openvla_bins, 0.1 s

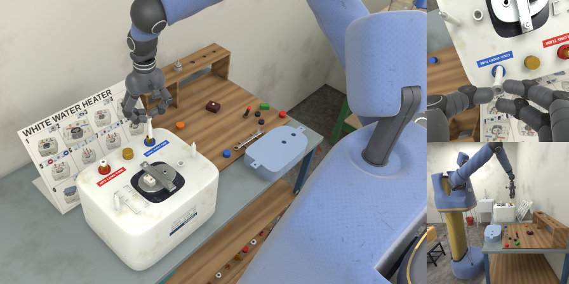R -197 -76 1219, -7 70 71, -90 27 -35, 7, tips 0 -17 159, 15 16 160, -15 8 159. Base. Camera 1113, 7 -71 -70

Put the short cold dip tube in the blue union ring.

127 127 130 128 128 128 0 128 128 128 128 128 128 128 128 128 128 128 128
